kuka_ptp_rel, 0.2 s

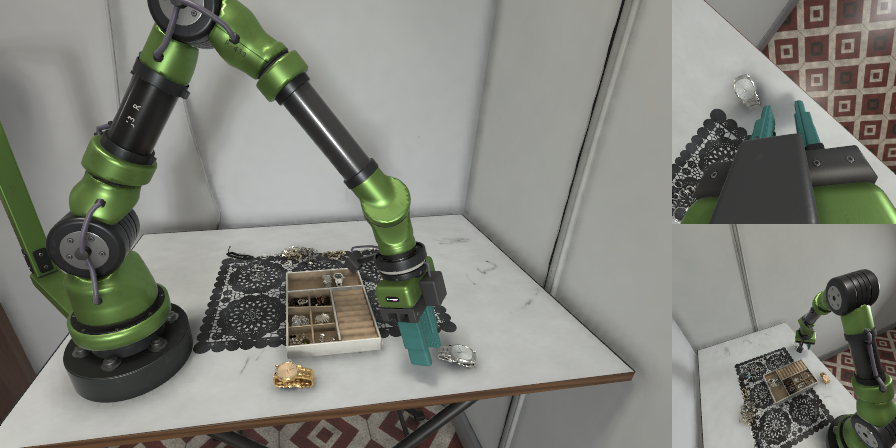R joints 40 28 -15 114 -15 26 32, 240 -375 772, 3 -33 -94, -99 -11 0, 30. Camera -150 -517 1156, 72 55 -43, 61 -79 -1

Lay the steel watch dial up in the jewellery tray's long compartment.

PTP_REL {A1 0.26, A2 2.69, A3 2.12, A4 -5.27, A5 -0.32, A6 2.04, A7 -3.35}
GRIP(49.9)
